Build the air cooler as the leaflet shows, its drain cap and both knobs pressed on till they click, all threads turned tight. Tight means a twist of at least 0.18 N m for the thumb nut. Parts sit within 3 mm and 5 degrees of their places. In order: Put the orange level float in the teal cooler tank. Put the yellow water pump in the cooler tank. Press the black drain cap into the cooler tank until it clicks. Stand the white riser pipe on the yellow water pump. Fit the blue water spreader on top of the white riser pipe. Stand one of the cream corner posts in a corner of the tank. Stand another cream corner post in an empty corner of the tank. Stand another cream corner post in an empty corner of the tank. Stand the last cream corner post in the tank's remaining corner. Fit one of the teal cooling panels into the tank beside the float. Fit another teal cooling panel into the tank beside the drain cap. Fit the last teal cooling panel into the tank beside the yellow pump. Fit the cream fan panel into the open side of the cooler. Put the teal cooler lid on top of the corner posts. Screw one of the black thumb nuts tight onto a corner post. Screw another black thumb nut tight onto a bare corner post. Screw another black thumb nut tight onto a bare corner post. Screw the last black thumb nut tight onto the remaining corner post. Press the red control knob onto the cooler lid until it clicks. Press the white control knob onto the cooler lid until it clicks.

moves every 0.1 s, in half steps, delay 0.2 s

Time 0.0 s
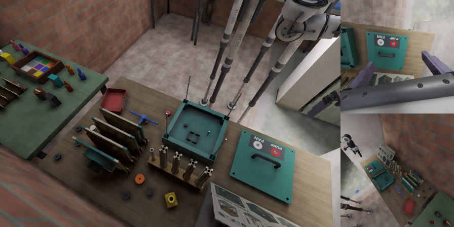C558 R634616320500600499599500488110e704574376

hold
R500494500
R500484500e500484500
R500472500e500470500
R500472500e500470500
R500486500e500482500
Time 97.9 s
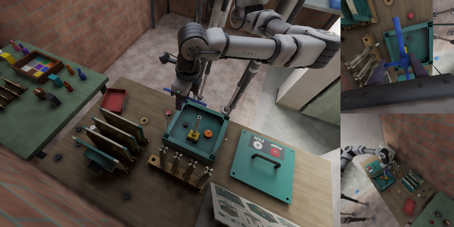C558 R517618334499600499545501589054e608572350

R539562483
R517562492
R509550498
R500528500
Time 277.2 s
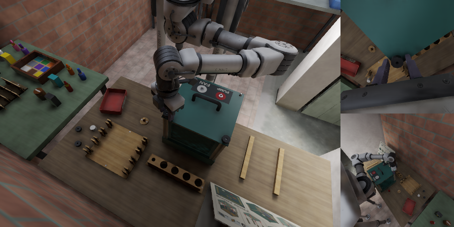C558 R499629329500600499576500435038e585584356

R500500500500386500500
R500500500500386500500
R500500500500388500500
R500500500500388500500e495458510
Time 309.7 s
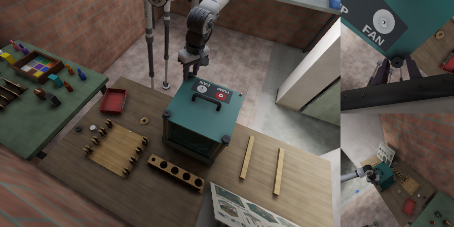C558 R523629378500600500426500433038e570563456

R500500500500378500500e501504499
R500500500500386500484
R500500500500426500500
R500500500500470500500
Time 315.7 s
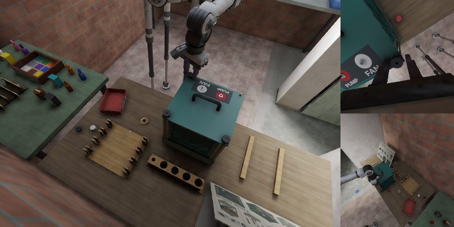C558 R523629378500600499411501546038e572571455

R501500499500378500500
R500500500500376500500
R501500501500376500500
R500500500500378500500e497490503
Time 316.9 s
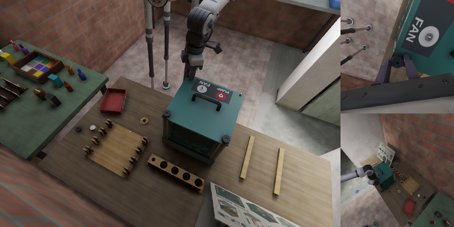C558 R524629378500600500516499401026e569562456

hold
R500500500500502500494
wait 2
R499500501500550500500
R499500501500598500500
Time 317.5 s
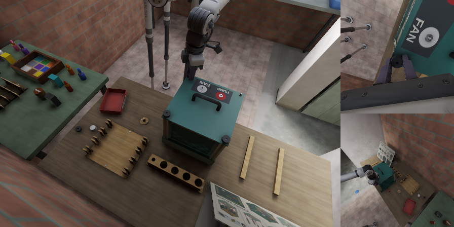C558 R524629378500600499516499401026e569563456

R499500501500620500500
R500500500500624500500
R500500500500624500500
R500500500500622500500
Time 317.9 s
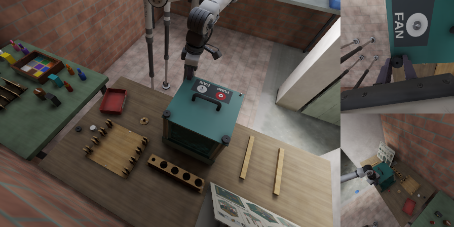C558 R524629378500600500452500412026e571568456

R500500500500622500500
R500498500500624500500
R500498500500624500500
R500498500500624500500
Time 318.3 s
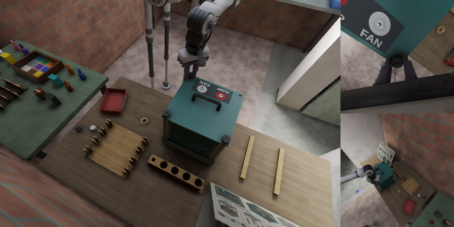C558 R524629378501600499402500481026e572574455

R500498500500624500500
R499498501500622500500e503530494
R500498500500622500500
R500498500500624500500
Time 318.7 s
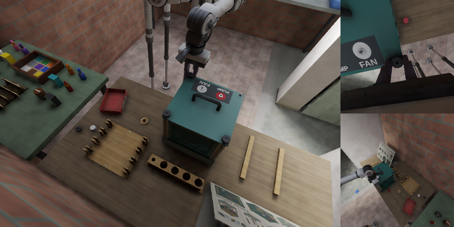C558 R524629378501600499424501565026e573579454

R500498500500624500500
R499498501500622500500
R499498501500622500500
R499498501500624500500e499508496
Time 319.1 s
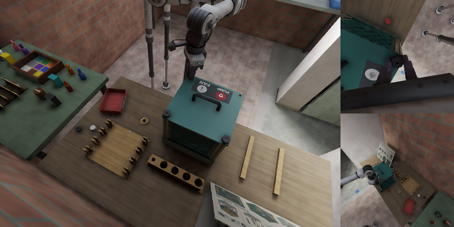C558 R524629378500600499502501600026e573584453

R500498500500624500500e499484501
R500498500500624500500
R500498500500622500500
R499498501500624500500
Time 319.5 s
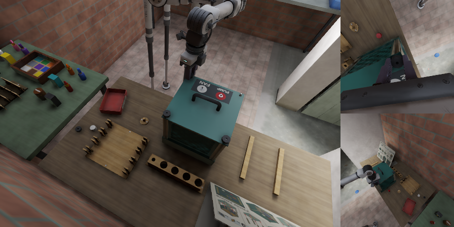C558 R524629378500600499585500553026e573583454

R499498501500624500500
R499498501500616500512
R500498500500574500500
R500498500500530500500
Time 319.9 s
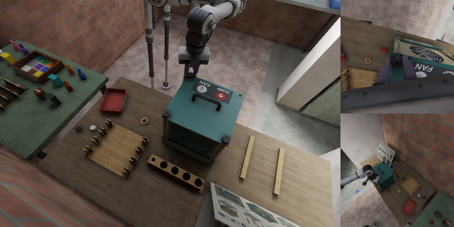C558 R524629378500600499598500479026e573586453

hold
hold
hold
hold
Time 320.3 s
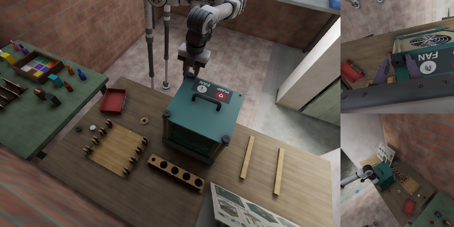C558 R523629378500600499590500457038e573587453

hold
R500500500500452500500
R500502500500404500500
R500502500501380499500
R500500500501378499500
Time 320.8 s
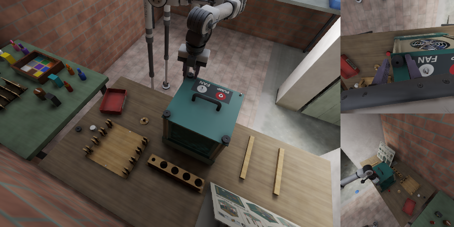C558 R523629378500600499599500489038e573586453

R500500500500378500500
R501500501499378501500
R500500503500378500500
R499500501500378500500
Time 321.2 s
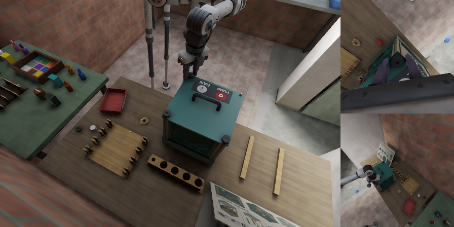C558 R524629378500600499564500577038e573582454

R499500499500378500500
R500500500500378500500
R500498500500378500500
R500498500500378500500
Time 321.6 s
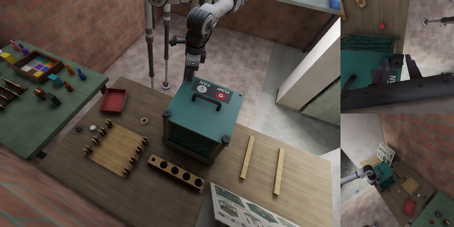C558 R523629378500600500493500600038e573577454

R500500500500378500500
R500500500500380500500
R500500500500380500500
R500500500500378500500
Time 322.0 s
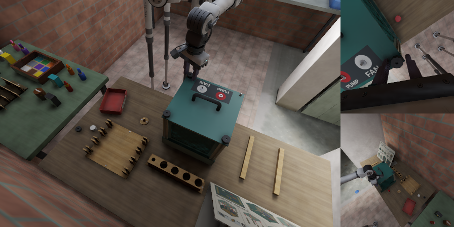C558 R523629378500600500419501559038e572571455

R501500499499378499500e494476503
R500500500500378500500
R500500500500378500500
R500500500500378500500e491474502
